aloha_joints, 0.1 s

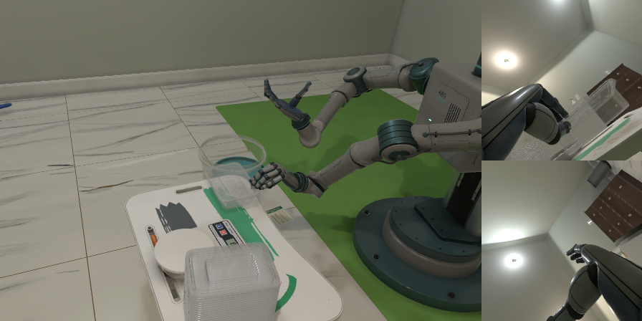R joints 47 62 100 104 132 -113 -11, 523 -302 547, -2 -6 100, 98 -21 1, 93, tips 15 -26 115, 21 119 109, 4 120 113, -13 120 110, -29 115 88. L joints 84 -15 29 61 -31 121 -79, 673 -22 326, 92 24 -30, -30 -4 -95, 4, tips 15 -38 122, 21 -57 121, 5 -56 122, -13 -55 119, -27 -55 107. Torso joints 247. Camera 902 923 1002, -16 -84 -52, -99 15 6
[1.463, -0.262, 0.499, 1.067, -0.536, 2.107, -1.379, 0.04, 0.015, -0.038, 0.122, 0.021, -0.057, 0.121, 0.005, -0.056, 0.122, -0.013, -0.055, 0.119, -0.027, -0.055, 0.107, 0.818, 1.088, 1.752, 1.807, 2.304, -1.968, -0.199, 1.00, 0.015, -0.026, 0.115, 0.021, 0.119, 0.109, 0.004, 0.120, 0.113, -0.013, 0.120, 0.110, -0.029, 0.115, 0.088, 0.247]

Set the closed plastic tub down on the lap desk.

[1.457, -0.264, 0.497, 1.061, -0.536, 2.104, -1.376, 0.00, 0.016, -0.059, 0.113, 0.020, -0.046, 0.118, 0.005, -0.048, 0.119, -0.013, -0.052, 0.118, -0.027, -0.055, 0.107, 0.818, 1.088, 1.752, 1.807, 2.304, -1.968, -0.199, 1.00, 0.015, -0.026, 0.114, 0.021, 0.119, 0.109, 0.004, 0.120, 0.114, -0.013, 0.120, 0.110, -0.029, 0.115, 0.088, 0.247]
